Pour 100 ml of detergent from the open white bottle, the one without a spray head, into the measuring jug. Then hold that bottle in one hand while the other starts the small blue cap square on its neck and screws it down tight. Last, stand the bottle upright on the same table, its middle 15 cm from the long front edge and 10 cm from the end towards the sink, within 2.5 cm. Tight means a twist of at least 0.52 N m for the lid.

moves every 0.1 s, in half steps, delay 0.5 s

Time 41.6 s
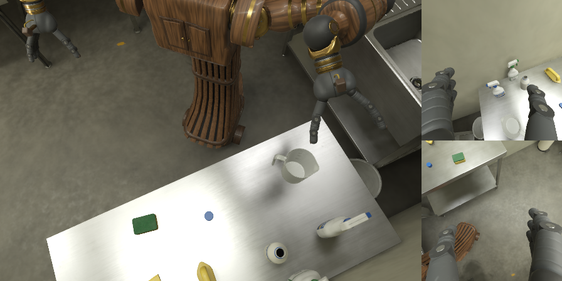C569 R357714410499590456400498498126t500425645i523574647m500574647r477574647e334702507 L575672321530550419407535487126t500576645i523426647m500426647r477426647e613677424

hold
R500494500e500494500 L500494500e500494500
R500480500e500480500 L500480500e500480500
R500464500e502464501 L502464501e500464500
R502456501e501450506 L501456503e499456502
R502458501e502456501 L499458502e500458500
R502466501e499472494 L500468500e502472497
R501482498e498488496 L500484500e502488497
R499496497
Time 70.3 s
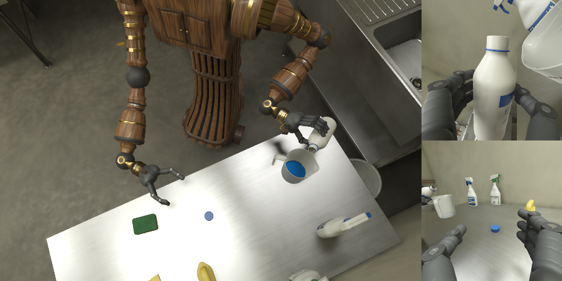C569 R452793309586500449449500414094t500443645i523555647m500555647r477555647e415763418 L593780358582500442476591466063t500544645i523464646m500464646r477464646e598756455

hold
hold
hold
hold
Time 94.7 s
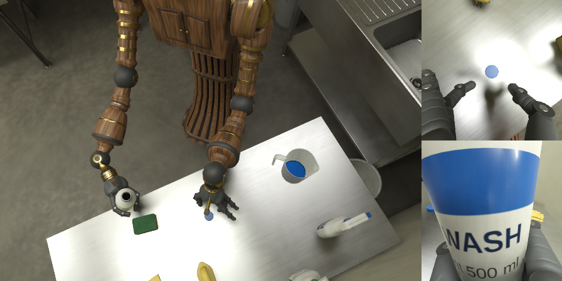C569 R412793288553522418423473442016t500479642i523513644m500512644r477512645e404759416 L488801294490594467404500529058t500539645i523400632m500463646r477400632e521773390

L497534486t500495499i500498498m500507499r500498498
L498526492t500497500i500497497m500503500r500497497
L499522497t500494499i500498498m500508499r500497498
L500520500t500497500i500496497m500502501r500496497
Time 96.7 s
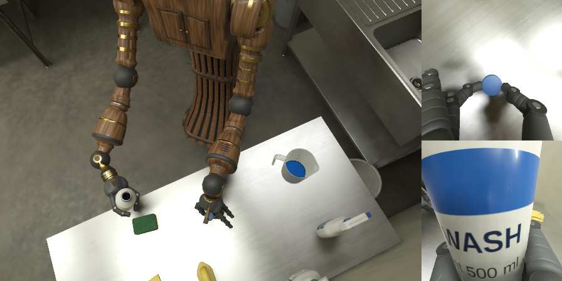C569 R412793288553522418423473442016t500479642i523512644m500512644r477512645e404759416 L487818288490594467404500529030t500525645i523407637m500477646r477412641e519772388

L470422509501506506500
L451416513500510507500
L435416515500512512500
L429420518500514514500
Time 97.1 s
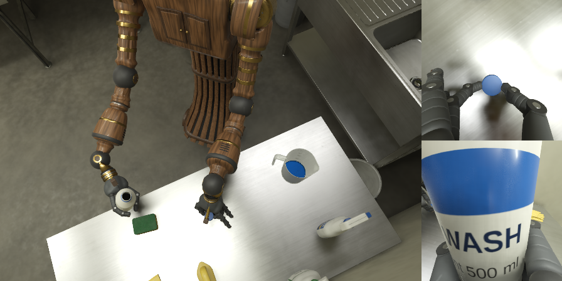C569 R412793288553522418423473442016t500479642i523512644m500512644r477512645e404759416 L486813288490594467404500529030t500525645i523412641m500477646r477412641e519771388

L428422520500514514500
L428422520499514513500
L428424523499514513500
L428424523500514514500
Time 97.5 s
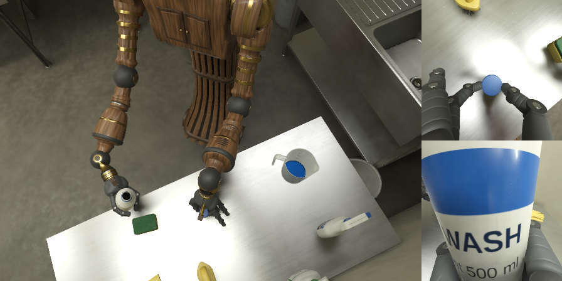C569 R413793288553522418423473442016t500479642i523512644m500512644r477512645e404759416 L478797290484593468406495534030t500525645i523413641m500477646r477412640e514769386

L428424523500514514500
L427424524499514513500
L428424527499514513500
L429426528499514513500
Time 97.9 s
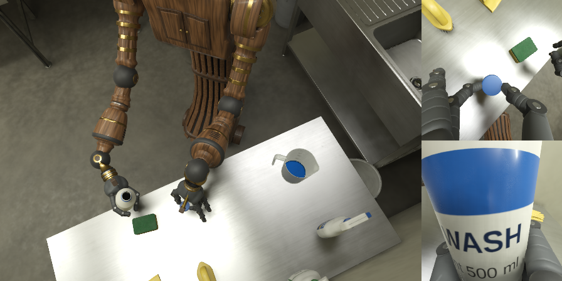C569 R413793288553522418423473442016t500479642i523512644m500512644r477512645e404759416 L462780294471591469411486544030t500525645i523413641m500477646r477411640e505765384

L435432527497514512500
L448446521498512511500
L464460515500508507500
L482480510500504504500
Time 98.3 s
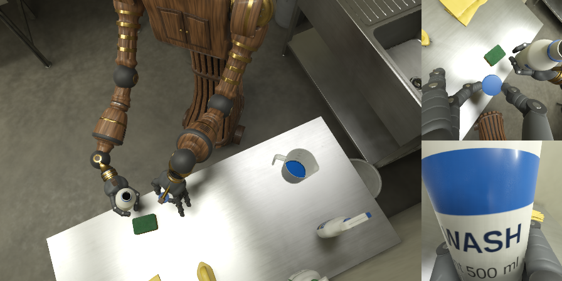C569 R413793288553522418423473442016t500479642i523512644m500512644r477512645e404759416 L443761300457586473419477554030t500525645i523413641m500477646r477411640e495758383

L495492504
hold
hold
hold
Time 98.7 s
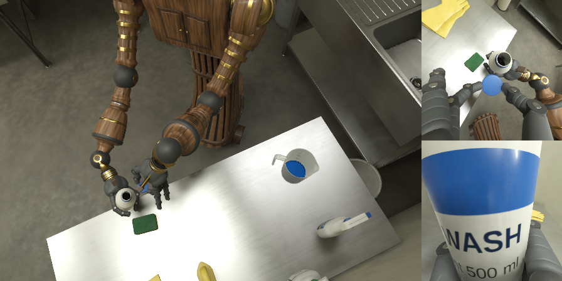C569 R412793288553521418423473442016t500479642i523512644m500512644r477512645e404759416 L431749305449582476426472561030t500525645i523413641m500477646r477411640e488753382

L500500500
L499500497
L490498486
L479496474
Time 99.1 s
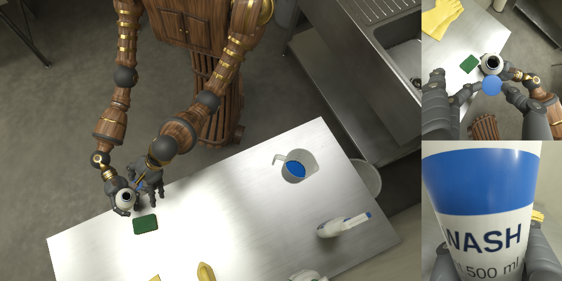C569 R413793288553522418423473442016t500479642i523512644m500512644r477512645e404759416 L431748305448582476427471561030t500525645i523413641m500477646r477411640e487753382

L471496467499500502500
L470496466
L476504478497498501500
L487512491
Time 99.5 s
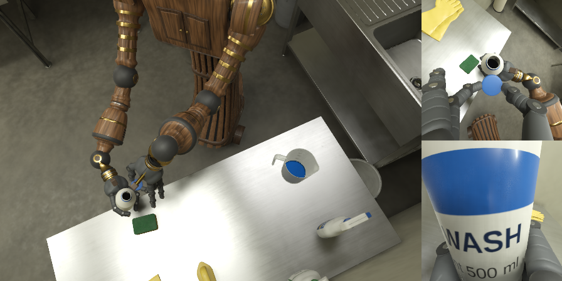C569 R413793288553522418423473442016t500479642i523512644m500512644r477512645e404759416 L430749305448582476426471561030t500525645i523413641m500477646r477411640e487752381

L493514500499500502500
L494510501
L496510502
L496510502
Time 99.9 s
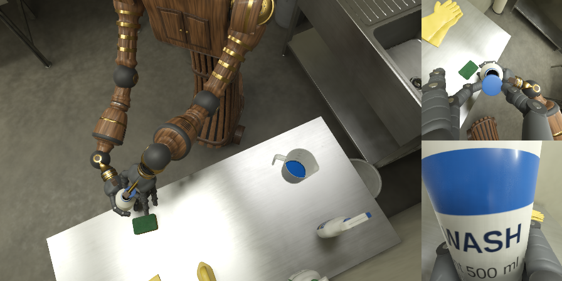C569 R412793288553522418423473442016t500479642i523512644m500512644r477512645e404759416 L424748297447581476427471561030t500525645i523413641m500477646r477411640e486746378

Ri500494498r500492497 L496510502
L496508502500502500500
L499504502494514501500
L503502499490526501500
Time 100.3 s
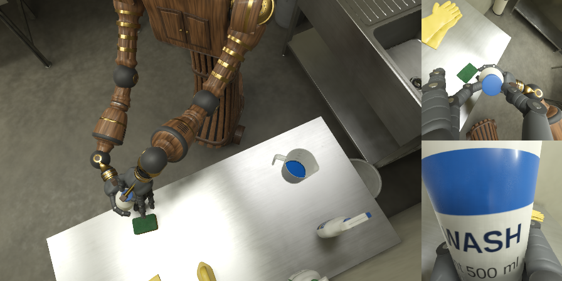C569 R413793288553522418423473442016t500479642i523512644m500512644r477512645e404759416 L422751297447581475427471561030t500525645i523413641m500477646r477411640e486747378

L503504499487536501500
Rr500494499 L504502498484542502500
L503502499483544501500
L501502498483544501500
